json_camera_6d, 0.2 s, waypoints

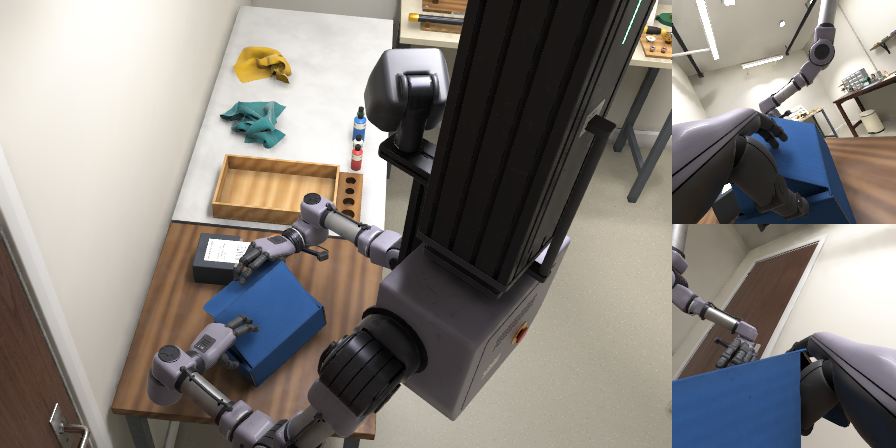R -202 143 1733, -55 84 -3, -47 -34 -82, 78, tips 16 1 125, 25 94 125, 5 94 125, -11 40 66, -27 38 59. L -214 281 1661, 43 20 88, -42 91 0, 79, tips 15 1 124, 25 -94 125, 5 -92 125, -11 -41 67, -27 -38 59. Base. Camera 1562, 6 -68 -73
{"right": {"position": [-0.202, 0.143, 1.733], "rotation": [0.694, 0.433, -0.575, -0.468, -0.336, -0.817], "gripper": 0.078, "thumb": [0.016, 0.001, 0.125], "index": [0.025, 0.094, 0.125], "middle": [0.005, 0.094, 0.125], "ring": [-0.011, 0.040, 0.066], "little": [-0.027, 0.038, 0.059]}, "left": {"position": [-0.214, 0.281, 1.661], "rotation": [0.799, 0.364, -0.478, -0.416, 0.910, -0.002], "gripper": 0.079, "thumb": [0.015, 0.001, 0.124], "index": [0.025, -0.094, 0.125], "middle": [0.005, -0.092, 0.125], "ring": [-0.011, -0.041, 0.067], "little": [-0.027, -0.038, 0.059]}, "base": [0.000, 0.000, 0.000]}

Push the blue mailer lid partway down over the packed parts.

{"right": {"position": [-0.200, 0.155, 1.735], "rotation": [0.679, 0.404, -0.613, -0.522, -0.322, -0.790], "gripper": 0.077, "thumb": [0.015, 0.001, 0.125], "index": [0.024, 0.094, 0.125], "middle": [0.005, 0.094, 0.125], "ring": [-0.011, 0.040, 0.066], "little": [-0.027, 0.038, 0.059]}, "left": {"position": [-0.216, 0.281, 1.667], "rotation": [0.800, 0.350, -0.487, -0.415, 0.909, -0.028], "gripper": 0.080, "thumb": [0.015, 0.001, 0.124], "index": [0.025, -0.093, 0.125], "middle": [0.005, -0.094, 0.126], "ring": [-0.011, -0.041, 0.066], "little": [-0.027, -0.038, 0.060]}, "base": [0.000, 0.000, 0.000]}
